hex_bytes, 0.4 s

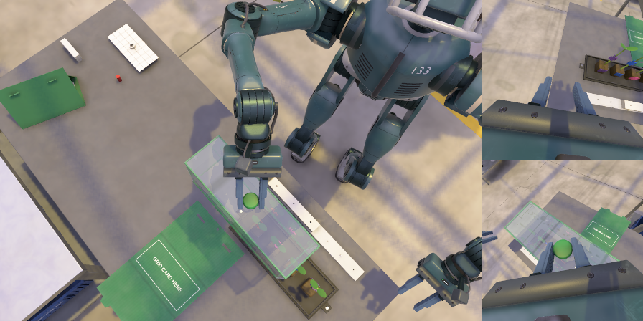R 18 763 149, -2 72 -69, -100 -3 -1, 33. L 420 993 -48, -54 70 -47, -66 -1 75, 42. Base. Camera 1160, 0 95 30, 100 0 0

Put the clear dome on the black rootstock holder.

A664B8A3A7DB7F6806FF38008008008008008009EB800800800
